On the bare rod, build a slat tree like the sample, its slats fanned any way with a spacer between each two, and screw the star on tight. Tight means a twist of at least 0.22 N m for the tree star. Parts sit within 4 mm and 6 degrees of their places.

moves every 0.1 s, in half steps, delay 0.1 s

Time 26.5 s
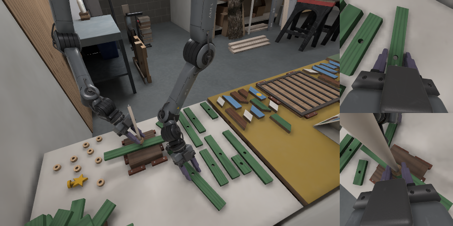C545 R456656354563572470457500410028e380564427 L516676320543572445421500438040e522568389

R499520502500500500517
R500508500
hold
hold
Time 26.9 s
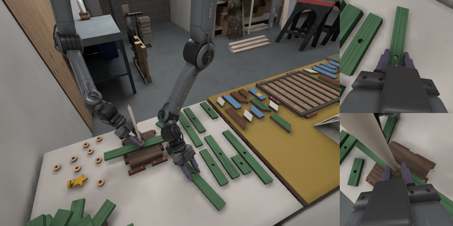C545 R456660354563572470457500410031e381565426 L516676320543572445421500438039e522568390

hold
hold
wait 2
R488490505 L500488500
R475480510 L502472499
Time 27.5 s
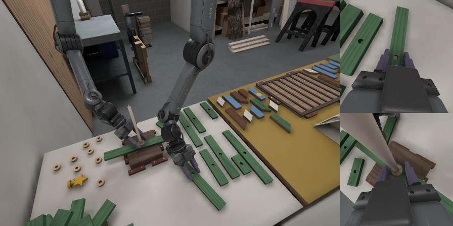C545 R456660354563572470457500410045e380564427 L516675320543572445421500438039e523568390

R451468514502502501500 L507448498500502500500e558496522
R430460513502504501500 L514424493500506500500
R415464502503510505500 L520408489500514500500
R406476494504516509500 L525400484498520499500
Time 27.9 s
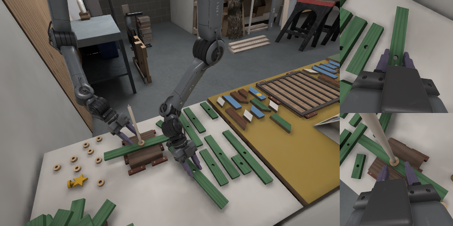C545 R443652356561573469455500411045e369560434 L517662319541573444419500441039e539566396

R404490479506522510500 L529398483498526499500e610464513
R405504468507524512500 L525398484498530499500e611456503
R407514459509526513500 L506396491498532499500e597454501
R408522457511528513500 L487398503498534499500e581456501
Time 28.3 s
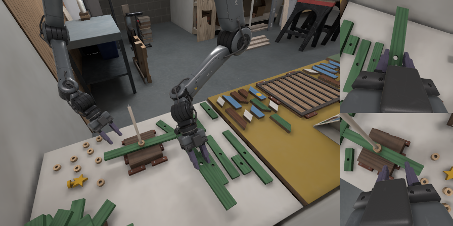C545 R422651351549579464441500420045e363557436 L523639316529572437409500459039e563557398

R412530458510526511500 L465406515498534499500e562462500
R422538460508522510500 L448414525500536500500e544470499
R439544471508516508500 L434424532500538500500e529478501
R460542481505510505500 L426432536498538499500e515486504
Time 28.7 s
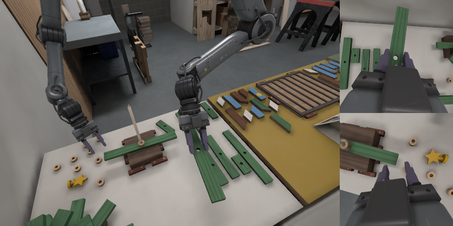C545 R404658342536585462427500432045e364558429 L513619320511572432401500484039e574550398

R478534490503506503500 L423440540498538499500e505494505
R492522498 L418444542500536500500e498500506
R498510499 L416446544500536500500
L414448543498536499500
